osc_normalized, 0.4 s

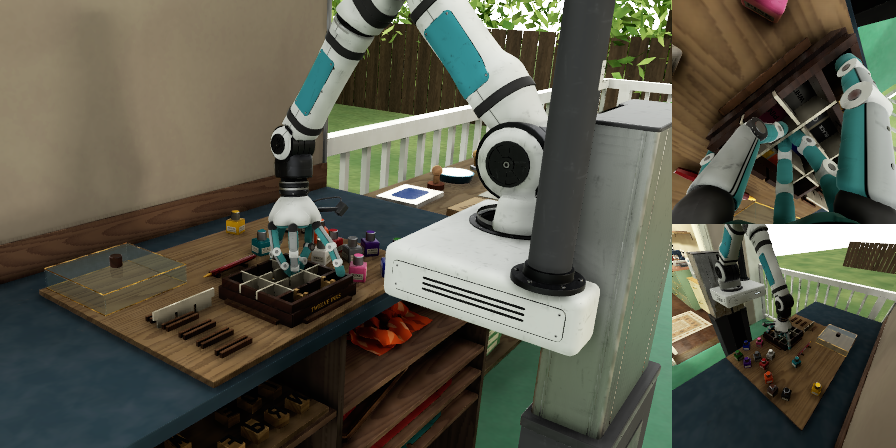R 497 17 51, -16 11 -98, 0 99 12, 2, tips 0 -6 145, 89 -29 145, 7 9 147, -5 9 148, -89 -29 145. Base. Camera -302 942 560, 57 -76 -32, -79 -61 4

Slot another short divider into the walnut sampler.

[0.004, 0.004, 0.019, 0.000, 0.000, 0.000, 0.95, 0.000, -0.063, 0.033, 0.000, 0.000, 0.000, 0.052, 0.062, 0.043, -0.042, 0.075, 0.048, 0.000, 0.000, 0.000, 0.000, 0.000, 0.000]
